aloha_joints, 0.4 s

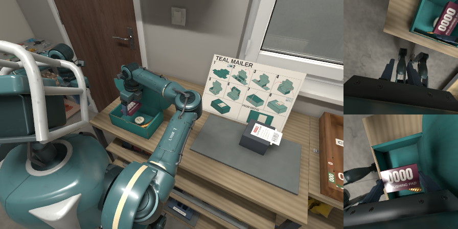R joints 104 6 -93 79 107 -80 -12, 459 81 113, 0 19 -98, 100 -9 -2, 90. L joints 115 57 -78 123 121 -109 72, 316 215 213, -1 -1 -100, 0 -100 1, 34. Torso joints 258. Base. Camera -87 -375 701, 66 30 -69, 39 -92 -2
[1.999, 0.997, -1.362, 2.140, 2.114, -1.895, 1.260, 0.31, 1.817, 0.098, -1.628, 1.375, 1.873, -1.404, -0.210, 0.81, 0.258, 0.000, 0.000, 0.000]

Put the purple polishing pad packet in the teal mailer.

[2.000, 0.996, -1.361, 2.139, 2.115, -1.896, 1.260, 0.31, 1.798, -0.063, -1.632, 1.176, 1.866, -1.402, -0.246, 0.80, 0.258, 0.000, 0.000, 0.000]
